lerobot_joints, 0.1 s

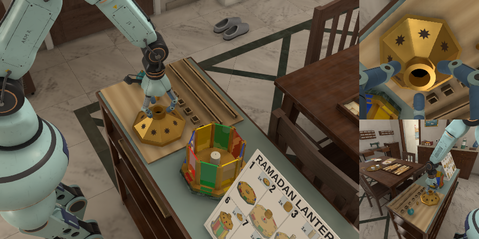R joints 10 27 118 2 30 -35, 413 -74 105, -1 0 -100, 92 40 0, 59, tips 0 -38 147, 33 19 147, -32 19 146. Torso joints 310. Base. Camera 29 -915 1052, 33 59 -74, 87 -50 -1
{"j1.pos": 10.0, "j2.pos": 26.6, "j3.pos": 118.4, "j4.pos": 2.0, "j5.pos": 30.3, "j6.pos": -35.4, "grip.pos": 42, "thumb_x.pos": 0.0, "thumb_y.pos": -37.6, "thumb_z.pos": 146.8, "index_x.pos": 32.6, "index_y.pos": 18.6, "index_z.pos": 146.9, "middle_x.pos": -32.4, "middle_y.pos": 18.6, "middle_z.pos": 146.4, "t1.pos": 310.0, "forward.pos": 0.0, "left.pos": 0.0, "turn_left.pos": 0.0}

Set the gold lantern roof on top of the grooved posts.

{"j1.pos": 10.1, "j2.pos": 28.4, "j3.pos": 118.4, "j4.pos": 2.2, "j5.pos": 28.4, "j6.pos": -35.6, "grip.pos": 31, "thumb_x.pos": 0.0, "thumb_y.pos": -32.1, "thumb_z.pos": 145.8, "index_x.pos": 26.1, "index_y.pos": 15.1, "index_z.pos": 145.4, "middle_x.pos": -26.4, "middle_y.pos": 15.1, "middle_z.pos": 145.4, "t1.pos": 310.0, "forward.pos": 0.0, "left.pos": -0.2, "turn_left.pos": 0.0}
